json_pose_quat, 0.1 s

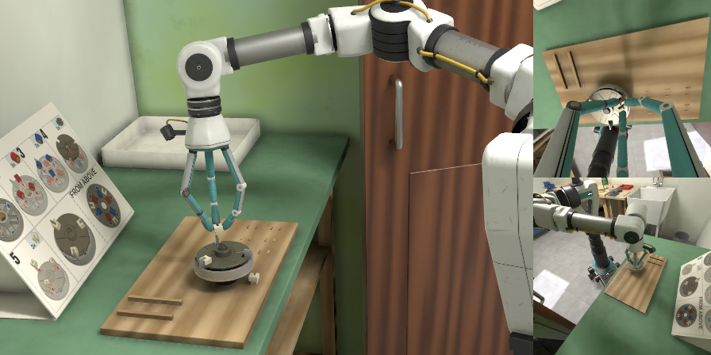R 633 -32 106, -10 10 -99, -28 -96 -7, 14, tips 0 -13 199, 10 6 198, -14 9 199. Base. Camera -205 874 722, 57 -72 -40, -80 -60 -6
{"arm": {"position": [0.633, -0.032, 0.106], "rotation": [0.044, -0.988, 0.139, 0.056], "gripper": 0.014, "thumb": [0.000, -0.013, 0.199], "index": [0.010, 0.006, 0.198], "middle": [-0.014, 0.009, 0.199]}, "base": [0.000, 0.000, 0.000]}

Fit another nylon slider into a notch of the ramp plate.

{"arm": {"position": [0.634, -0.031, 0.104], "rotation": [0.043, -0.987, 0.140, 0.058], "gripper": 0.000, "thumb": [0.000, -0.011, 0.199], "index": [0.011, 0.006, 0.198], "middle": [-0.011, 0.006, 0.198]}}
